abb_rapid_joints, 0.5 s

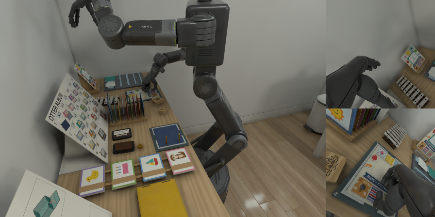R joints 2 40 -42 125 13 -69 34, 302 -151 813, -9 -5 -99, 93 35 -10, 8, tips 18 31 106, 18 64 108, 7 43 73, -10 39 64, -22 40 57. L joints 89 4 -48 75 43 -105 47, 562 -6 1267, 1 -5 -100, -100 6 -2, 96, tips 15 12 123, 21 -106 124, 4 -106 125, -13 -107 122, -28 -104 102. Torso joints 384. Base. Camera 56 984 1419, 12 -83 -54, -99 -12 -5
T_ROB_R: MoveAbsJ [1.8,40.4,-42.0,124.6,12.8,-69.4,33.9], vmax, fine, tool0;
T_ROB_R: g_MoveTo 7.8;
T_ROB_R: Set_thumb [17.9,30.7,106.0];
T_ROB_R: Set_index [17.6,63.5,108.0];
T_ROB_R: Set_middle [6.5,43.4,73.5];
T_ROB_R: Set_ring [-9.8,39.4,63.6];
T_ROB_R: Set_little [-21.6,39.7,57.1];
T_ROB_L: MoveAbsJ [88.5,4.2,-47.8,75.4,42.5,-104.7,47.2], vmax, fine, tool0;
T_ROB_L: g_MoveTo 96.0;
T_ROB_L: Set_thumb [15.1,12.0,123.1];
T_ROB_L: Set_index [21.1,-105.7,124.2];
T_ROB_L: Set_middle [4.0,-106.3,125.3];
T_ROB_L: Set_ring [-12.5,-106.9,121.6];
T_ROB_L: Set_little [-28.1,-104.4,102.2];
Set_torso [383.8];
Set_base [0.0,0.0,0.0];

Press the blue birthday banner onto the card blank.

T_ROB_R: MoveAbsJ [1.4,40.3,-42.3,122.8,13.8,-68.6,33.5], vmax, fine, tool0;
T_ROB_R: g_MoveTo 8.2;
T_ROB_R: Set_thumb [18.0,30.9,106.2];
T_ROB_R: Set_index [17.6,63.3,108.0];
T_ROB_R: Set_middle [6.6,43.4,74.5];
T_ROB_R: Set_ring [-9.6,40.3,65.7];
T_ROB_R: Set_little [-20.7,38.6,59.5];
T_ROB_L: MoveAbsJ [88.6,4.2,-47.8,75.3,42.5,-104.7,47.2], vmax, fine, tool0;
